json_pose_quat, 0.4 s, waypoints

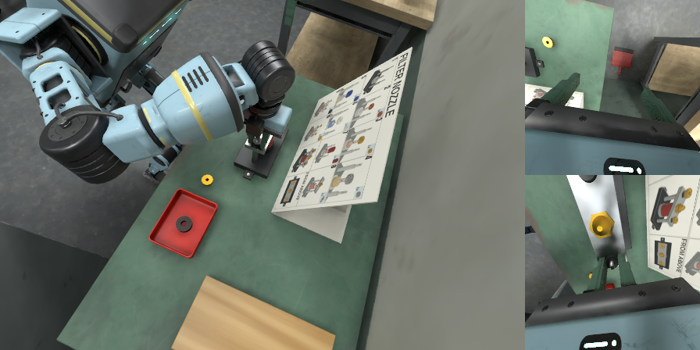R 566 -184 127, 0 0 -100, 100 5 0, 21. L 487 221 197, 0 0 -100, 0 100 0, 110. Base. Camera 674 -513 650, -10 43 -90, 90 43 10
{"right": {"position": [0.566, -0.184, 0.127], "rotation": [0.000, -0.691, -0.723, -0.002], "gripper": 0.021}, "left": {"position": [0.487, 0.221, 0.197], "rotation": [0.000, -0.001, 1.000, 0.000], "gripper": 0.110}, "base": [0.000, 0.000, 0.000]}

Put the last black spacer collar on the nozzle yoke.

{"right": {"position": [0.565, -0.184, 0.125], "rotation": [-0.002, -0.692, -0.722, -0.002], "gripper": 0.013}, "base": [-0.001, 0.000, 0.000]}
